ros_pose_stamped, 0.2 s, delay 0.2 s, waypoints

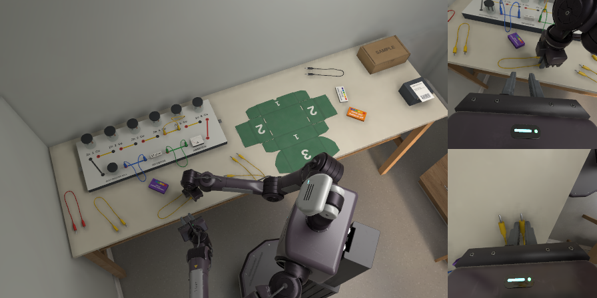R 579 -82 872, 0 0 -100, -89 45 0, 11. L 533 61 1003, 61 -46 -64, -60 -80 0, 27. Base. Camera 189 442 2612, 18 -42 -89, -92 -39 0
right_pose: {position: {x: 0.5787, y: -0.0822, z: 0.8721}, orientation: {x: -0.523, y: 0.852, z: 0.000, w: 0.000}}
right_gripper: {position: 0.0107}
left_pose: {position: {x: 0.5334, y: 0.0608, z: 1.0027}, orientation: {x: 0.860, y: -0.288, z: 0.400, w: 0.136}}
left_gripper: {position: 0.0269}
base: {forward: 0.0000, left: 0.0000, turn_left: 0.000}

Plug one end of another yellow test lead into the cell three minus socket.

right_pose: {position: {x: 0.5776, y: -0.0871, z: 0.9111}, orientation: {x: -0.563, y: 0.826, z: 0.000, w: 0.000}}
right_gripper: {position: 0.0000}
left_pose: {position: {x: 0.5336, y: 0.0606, z: 1.0026}, orientation: {x: 0.861, y: -0.286, z: 0.398, w: 0.136}}
base: {forward: 0.0002, left: -0.0004, turn_left: 0.000}
